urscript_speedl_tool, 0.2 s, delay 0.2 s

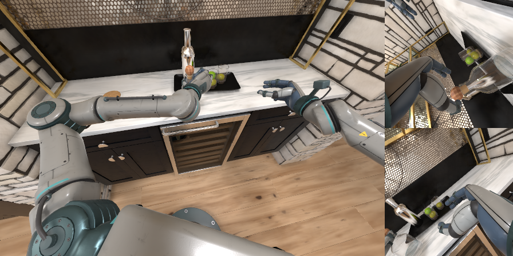R 275 292 421, -75 32 58, 61 0 79, 45, tips 15 17 122, 24 77 123, 6 78 123, -8 32 78, -18 33 71. L 10 292 488, -34 15 93, -94 1 -35, 70, tips 15 -5 122, 24 -90 123, 6 -90 123, -8 -30 74, -18 -32 66. Camera 477, 0 79 62, 100 0 0

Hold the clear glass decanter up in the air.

speedl(in_tool([0.008, -0.010, 0.031, 0.00, 0.00, 0.00]), a=5) # right
rq_move(133) # right
set_thumb([0.000, 0.000, 0.000]) # right
set_index([0.000, 0.000, 0.000]) # right
set_middle([0.000, 0.000, 0.000]) # right
set_ring([0.000, 0.000, 0.000]) # right
set_little([0.000, 0.000, 0.000]) # right
speedl(in_tool([-0.090, -0.005, -0.029, -0.17, 0.91, -0.23]), a=5) # left
rq_move(61) # left
set_thumb([0.000, 0.000, 0.000]) # left
set_index([0.000, 0.000, 0.000]) # left
set_middle([0.000, 0.000, 0.000]) # left
set_ring([0.000, 0.000, 0.000]) # left
set_little([-0.001, 0.002, 0.005]) # left
